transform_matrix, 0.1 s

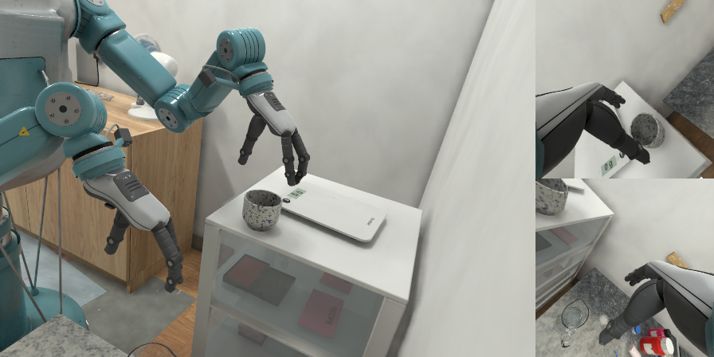R 563 -67 827, 0 0 -100, 100 0 0, 96, tips 15 -12 123, 21 106 124, 4 106 125. L 630 181 922, 0 0 -100, -99 12 0, 96, tips 15 10 124, 21 -103 125, 4 -103 125. Camera 863 -399 1167, -34 86 -39, 89 42 16
right matrix: 0.000 1.000 0.000 0.563 1.000 0.000 0.000 -0.067 0.000 0.000 -1.000 0.827; gripper: 0.096; thumb: 0.015 -0.012 0.123; index: 0.021 0.106 0.124; middle: 0.004 0.106 0.125
left matrix: -0.123 -0.992 0.002 0.630 -0.992 0.123 -0.003 0.181 0.003 -0.002 -1.000 0.922; gripper: 0.096; thumb: 0.015 0.010 0.124; index: 0.021 -0.103 0.125; middle: 0.004 -0.103 0.125

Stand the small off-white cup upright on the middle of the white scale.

right matrix: 0.000 1.000 0.000 0.563 1.000 0.000 0.000 -0.067 0.000 0.000 -1.000 0.811
left matrix: -0.123 -0.992 0.000 0.630 -0.992 0.123 -0.003 0.181 0.003 -0.001 -1.000 0.921; index: 0.021 -0.104 0.125; middle: 0.004 -0.104 0.125
